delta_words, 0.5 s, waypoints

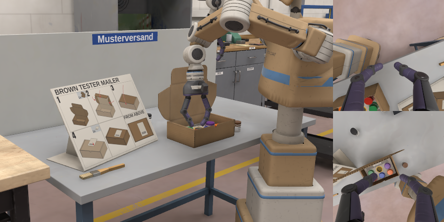R 192 217 1758, -2 99 11, 96 -1 29, 51, tips 0 -34 146, 0 34 147. L 113 396 1377, 6 99 -16, -93 0 -37, 25, tips 0 21 146, 0 -21 146. Base. Camera 548, 0 25 97, 100 -2 0

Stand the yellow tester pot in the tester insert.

R left 66 down 11 away 134 tipaway 5 cw 8 tipleft 5 open 1t500500500i500500500 L right 0 open 1t500500500i500500500
